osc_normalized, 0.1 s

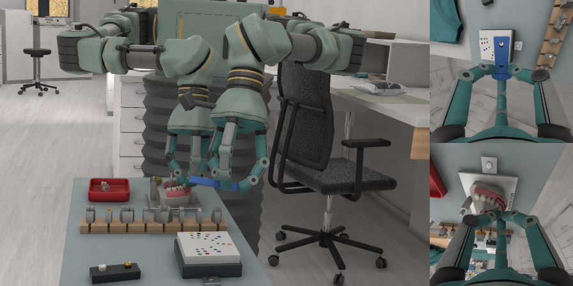R 538 73 51, 25 6 -97, 5 100 7, 2, tips 0 -10 147, 6 5 145, -8 4 146. L 727 184 113, 41 -2 -91, -56 -80 -23, 23, tips 0 20 146, 17 -9 146, -17 -9 146. Base. Camera 1608 321 381, -96 -18 -22, -20 98 6

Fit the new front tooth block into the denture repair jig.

[0.002, 0.000, -0.005, 0.018, 0.005, 0.000, 1.00, 0.000, 0.000, 0.000, 0.000, 0.000, 0.000, 0.000, 0.000, 0.000, 0.000, 0.000, 0.000, 0.000, 0.000, 0.000, 0.90, 0.000, 0.000, 0.000, 0.000, 0.000, 0.000, 0.000, 0.000, 0.000, 0.000, 0.000, 0.000]
